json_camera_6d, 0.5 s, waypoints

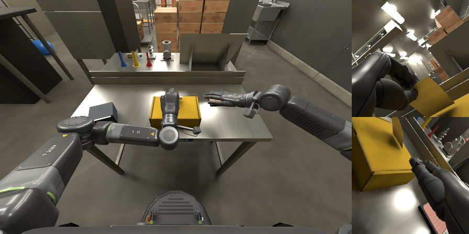R 216 -28 577, -14 51 85, -66 -69 31, 29, tips 56 104 75, 26 143 97, 4 153 102, -17 145 98, -40 123 85. L -7 -92 557, 1 -37 93, -1 93 37, 0, tips 15 -42 123, 23 -53 125, 7 -53 125, -10 -42 56, -22 -42 51. Base. Head 0 47. Camera 527, 0 -65 -76
{"right": {"position": [0.216, -0.028, 0.577], "rotation": [-0.741, 0.515, -0.431, -0.657, -0.688, 0.307], "gripper": 0.029, "thumb": [0.056, 0.104, 0.075], "index": [0.026, 0.143, 0.097], "middle": [0.004, 0.153, 0.102], "ring": [-0.017, 0.145, 0.098], "little": [-0.040, 0.123, 0.085]}, "left": {"position": [-0.007, -0.092, 0.557], "rotation": [1.000, 0.010, -0.005, -0.007, 0.928, 0.373], "gripper": 0.000, "thumb": [0.015, -0.042, 0.123], "index": [0.023, -0.053, 0.125], "middle": [0.007, -0.053, 0.125], "ring": [-0.010, -0.042, 0.056], "little": [-0.022, -0.042, 0.051]}, "base": [0.000, 0.000, 0.000], "head": [-0.001, 0.819]}

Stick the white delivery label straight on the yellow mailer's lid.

{"right": {"position": [0.183, -0.035, 0.594], "rotation": [-0.688, 0.551, -0.473, -0.701, -0.673, 0.236], "gripper": 0.030, "thumb": [0.056, 0.103, 0.075], "index": [0.026, 0.143, 0.097], "middle": [0.004, 0.153, 0.102], "ring": [-0.017, 0.145, 0.098], "little": [-0.040, 0.123, 0.085]}, "left": {"position": [-0.006, -0.059, 0.573], "rotation": [1.000, 0.012, -0.008, -0.010, 0.958, 0.288], "gripper": 0.000, "thumb": [0.016, -0.051, 0.120], "index": [0.022, -0.046, 0.123], "middle": [0.006, -0.047, 0.122], "ring": [-0.010, -0.043, 0.055], "little": [-0.022, -0.042, 0.051]}, "base": [0.000, 0.000, 0.000], "head": [0.001, 0.817]}
